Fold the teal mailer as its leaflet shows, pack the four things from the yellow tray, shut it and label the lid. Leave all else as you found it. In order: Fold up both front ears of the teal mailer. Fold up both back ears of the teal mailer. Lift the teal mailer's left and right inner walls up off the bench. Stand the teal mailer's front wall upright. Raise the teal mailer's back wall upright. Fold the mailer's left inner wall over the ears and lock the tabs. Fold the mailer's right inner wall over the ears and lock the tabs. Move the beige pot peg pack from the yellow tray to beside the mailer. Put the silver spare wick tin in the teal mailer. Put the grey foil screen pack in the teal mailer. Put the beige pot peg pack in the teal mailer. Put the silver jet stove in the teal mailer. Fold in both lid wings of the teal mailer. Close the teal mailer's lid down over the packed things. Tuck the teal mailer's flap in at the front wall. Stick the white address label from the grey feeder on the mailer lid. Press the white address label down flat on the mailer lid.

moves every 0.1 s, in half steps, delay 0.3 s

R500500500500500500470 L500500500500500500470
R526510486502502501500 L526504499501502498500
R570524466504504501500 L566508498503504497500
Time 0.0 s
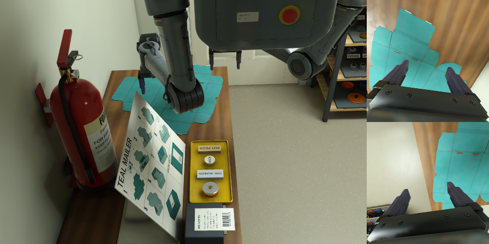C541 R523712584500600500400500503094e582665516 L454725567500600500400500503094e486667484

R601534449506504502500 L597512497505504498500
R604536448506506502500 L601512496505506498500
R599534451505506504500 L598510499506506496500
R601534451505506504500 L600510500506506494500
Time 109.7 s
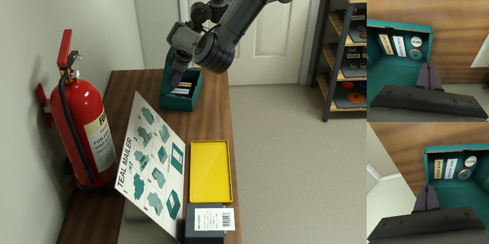C541 R483721622467594505487501401006e587657641 L473721572467594507475498403006e508638490

R515530495504502536500 L517528500509498535500e460476534
R514526497506500532500 L511524498506502530500e471488545
R511518498503500520500 L508516496505502521500e486498538
R506510496502500511500 L501506496502500511500e496502522
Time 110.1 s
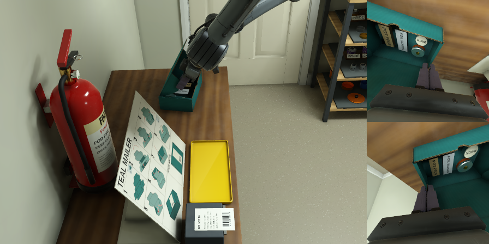C541 R485726619445583512473496404006e595656640 L476726574445583509489504401006e504634490

hold
L497500501499500502500
hold
hold
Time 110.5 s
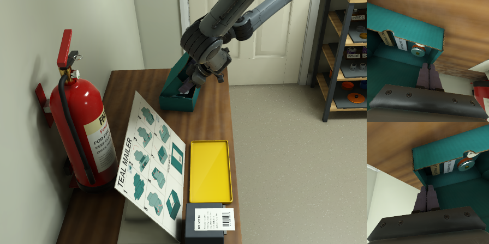C541 R487728619434574514474494404006e599654640 L478729573434574512488505401006e500633498

R501500498500498500524
hold
hold
hold
hold
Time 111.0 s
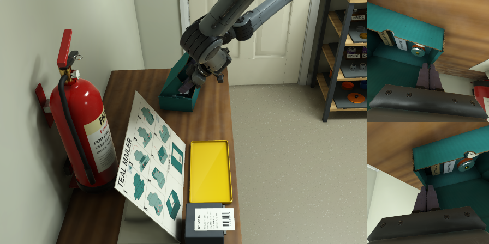C541 R487729619434574514474494404006e600654640 L478729573434574512488505401006e500633498

hold
hold
R499500502
Re503502492
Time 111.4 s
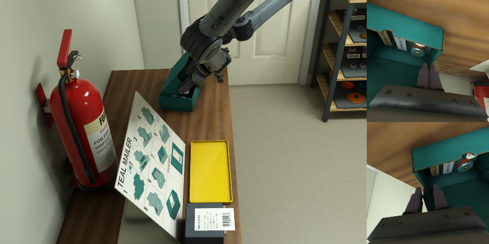C541 R487729618434574513474494403030e600654640 L478729573434574512488505401006e500633498

Re508500477
Re511498464
R509488499500498494522e518496468
R534454500503490480500e534490495
R552426510508478471500
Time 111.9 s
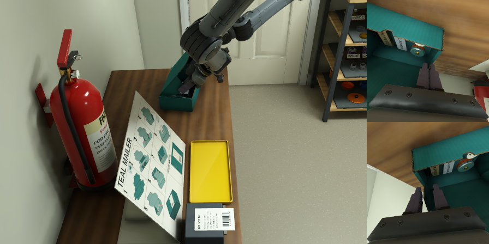C541 R487729619434574513474494404030e601654638 L478729573434574512488505401006e500633498

R542426536513458471500
R520436556515442471500
R501444562518436475500e507496522
R491454548518432479500e491510442
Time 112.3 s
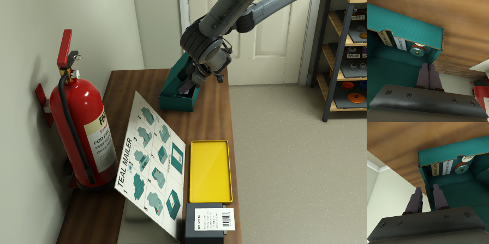C541 R494720619443581510482500402030e607652637 L478729573434574512488505401006e500633498

R484466526518432481500e463520404
R474472512518432481500
R466474500517432483500
R462474495516432485500
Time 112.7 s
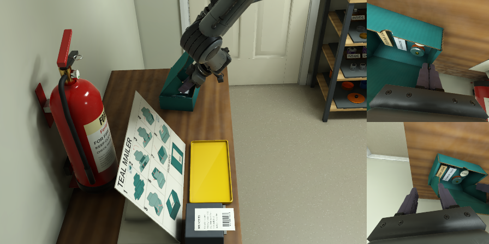C541 R495707631457590498529512405052e608652641 L478729574434574512488505401006e500633498

R463476491517432483500
R461476484515434482500 L500500500
R462478465513440481500e421498489
R463486438509450482500e438498507
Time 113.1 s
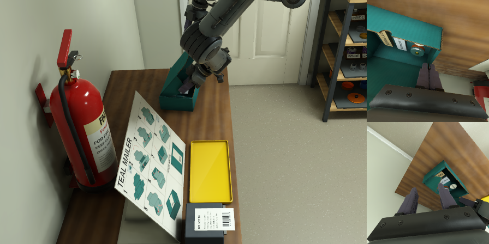C541 R489701632472596492574516434052e590656623 L478729573434574512488505401006e500633498

R472498411504472482500e452498508
R482508396498492487500e466498505
R496516399497500490500e486500503
R505518421e495500502 L500500500500500500524
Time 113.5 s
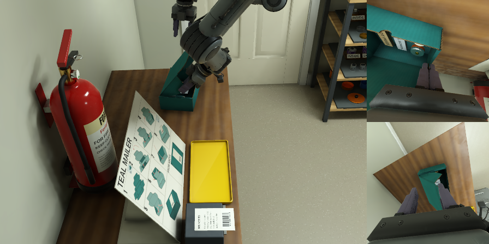C541 R481697626488599492595510471052e572656619 L478729573434574512488505401006e500633498

R507512458
R502504488
hold
hold
